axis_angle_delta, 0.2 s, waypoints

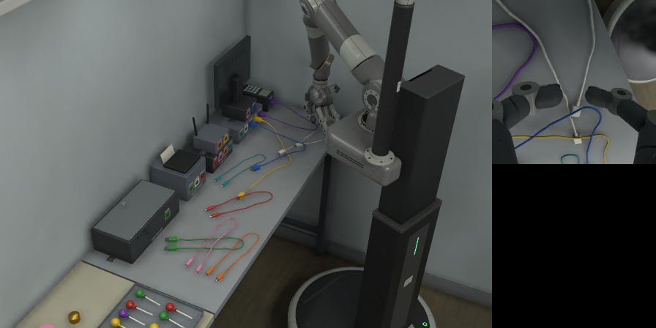R 499 -195 70, -7 7 -99, -98 20 8, 24, tips 0 -24 158, 30 125 157, 0 22 160, -30 125 157. Base. Camera -971 1521 1523, 60 -54 -60, -66 -75 1

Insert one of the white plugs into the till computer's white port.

position: -0.4 4.3 -0.8; rotation: 0.78 0.07 -0.62 0.7; gripper: 2.4; thumb: 0.0 0.0 0.0; index: 0.0 0.0 0.0; middle: 0.0 0.0 0.0; ring: 0.0 0.0 0.0
base: 0.0 0.0 0.0
